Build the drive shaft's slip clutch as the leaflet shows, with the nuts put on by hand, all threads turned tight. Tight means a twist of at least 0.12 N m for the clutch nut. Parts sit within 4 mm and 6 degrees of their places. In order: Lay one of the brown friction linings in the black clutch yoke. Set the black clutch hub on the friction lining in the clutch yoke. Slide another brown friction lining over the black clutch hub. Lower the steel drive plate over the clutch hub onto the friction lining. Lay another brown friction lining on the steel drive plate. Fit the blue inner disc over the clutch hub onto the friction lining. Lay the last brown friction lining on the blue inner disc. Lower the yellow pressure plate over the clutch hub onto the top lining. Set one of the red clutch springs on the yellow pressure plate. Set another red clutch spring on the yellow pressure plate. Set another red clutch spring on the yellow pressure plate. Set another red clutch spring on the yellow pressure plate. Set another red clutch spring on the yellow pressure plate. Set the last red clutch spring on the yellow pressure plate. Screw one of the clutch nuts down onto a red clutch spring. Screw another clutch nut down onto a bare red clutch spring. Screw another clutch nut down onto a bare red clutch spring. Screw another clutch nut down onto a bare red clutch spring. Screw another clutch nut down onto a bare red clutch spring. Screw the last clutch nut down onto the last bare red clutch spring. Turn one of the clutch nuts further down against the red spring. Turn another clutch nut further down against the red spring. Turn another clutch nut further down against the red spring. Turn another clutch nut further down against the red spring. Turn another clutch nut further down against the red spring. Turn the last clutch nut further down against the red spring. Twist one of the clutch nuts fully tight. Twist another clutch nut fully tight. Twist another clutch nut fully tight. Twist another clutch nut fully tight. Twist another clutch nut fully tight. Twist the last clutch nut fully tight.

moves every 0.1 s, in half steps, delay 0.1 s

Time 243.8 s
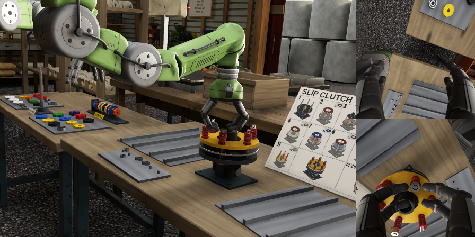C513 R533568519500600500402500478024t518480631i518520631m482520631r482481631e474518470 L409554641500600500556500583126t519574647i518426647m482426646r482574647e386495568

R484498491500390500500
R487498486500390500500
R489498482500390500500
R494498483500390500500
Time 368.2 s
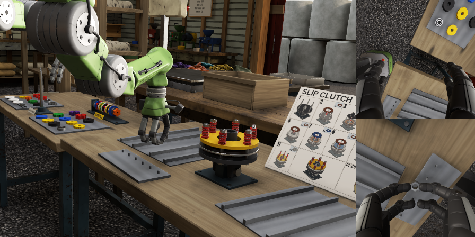C513 R489583545500600501468501405013t519485631i518514630m482510628r482491628e459525473 L392553646500600500546500589126t519574647i518426647m482426646r482574647e377495569

R568422481498464499500
R571422481498464499500
R572426479498464499500
R582442478500458500500
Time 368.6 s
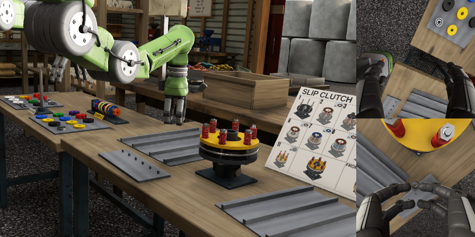C513 R504567542500600501495501400013t519485631i518514630m482510629r482491629e465517476 L392553646500600500546500589126t519574647i518426647m482426646r482574647e377495569

R590464475500452500500
R597482475498448499500
R601492472498446499500
R601498472500446500500
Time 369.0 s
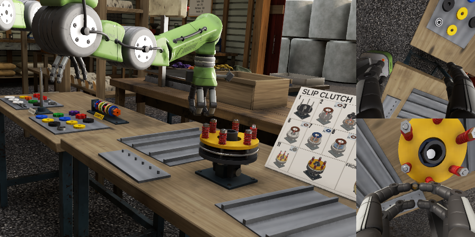C513 R525562537499600500532500405013t519485631i518514630m482510629r482491629e475509479 L392553646500600500546500589126t519574647i518426647m482426646r482574647e377495569

R601500472501446498500
R601500472501448498500
R596498472501450498500
R580498477501456498500
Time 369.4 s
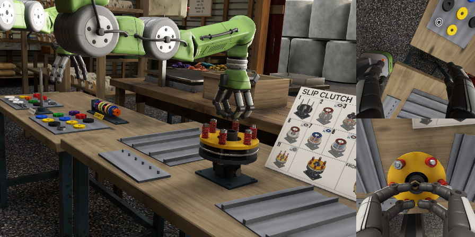C513 R547562532498600500566501425013t519485631i518514630m482510629r482491629e488503482 L392553646500600500546499589126t519574647i518426647m482426646r482574647e377495569

R560498484501468498500
R533498491501482498500
hold
hold
